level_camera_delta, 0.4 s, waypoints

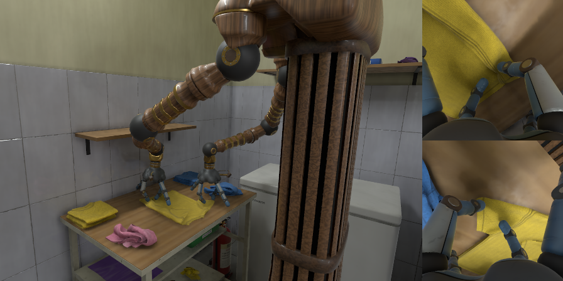R 1 563 1307, 0 100 0, -72 0 -69, 47, tips 0 -34 179, 145 0 159, 0 33 179, -146 0 158. L -316 565 1308, -9 99 -6, -66 -10 -75, 34, tips 0 27 179, 145 0 158, 0 -27 179, -146 0 158. Base. Camera 592, 0 17 98, 100 -3 0

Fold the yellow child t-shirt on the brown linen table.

R500504500500500500501t500499500i502500499m500500500r500500500 L504500504500500500498t500499500i501500499m500501500r500500500 B500500500
